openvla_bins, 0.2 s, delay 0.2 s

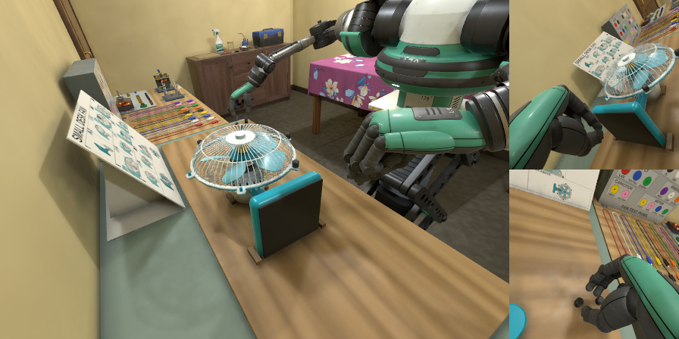R -55 -217 961, 5 90 43, -100 4 5, 21, tips 15 29 125, 23 65 126, 6 65 126, -10 40 66, -22 39 60. L 149 7 338, -30 68 67, 88 47 -9, 0, tips 15 -40 123, 17 -52 125, 6 -44 68, -10 -41 60, -21 -40 55. Base. Camera 1246, -9 -82 -57

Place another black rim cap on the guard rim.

128 135 131 128 128 128 57 128 128 128 128 128 128 128 128 128 128 128 128 128 128 128 128 128 128 128 128 128 0 128 128 128 128 128 128 128 128 128 128 128 128 128 128 128 128 128 128
